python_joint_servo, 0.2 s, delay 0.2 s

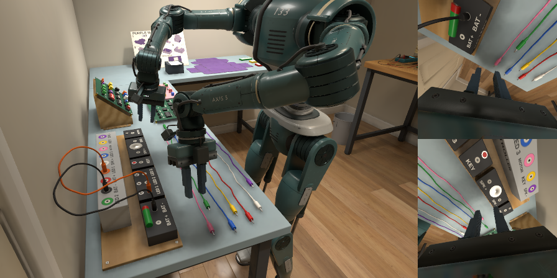R joints 92 13 -108 80 84 -87 -4, 511 -88 987, 8 -30 -95, 94 -29 17, 28. L joints 86 46 -109 102 70 -83 -12, 458 277 938, 6 31 -95, -95 -26 -15, 28. Torso joints 489. Base. Camera 609 776 1365, -31 -82 -48, -94 35 0
right.servo_j([1.613, 0.224, -1.891, 1.391, 1.470, -1.519, -0.072])
right.gripper.move(0.028)
left.servo_j([1.509, 0.797, -1.907, 1.775, 1.223, -1.454, -0.217])
left.gripper.move(0.028)
torso.move(0.489)
base.move(0.000, 0.000, 0.000)

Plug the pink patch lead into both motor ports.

right.servo_j([1.605, 0.266, -2.103, 1.544, 1.427, -1.663, -0.181])
left.servo_j([1.480, 0.606, -2.045, 1.704, 1.170, -1.677, -0.279])
torso.move(0.484)
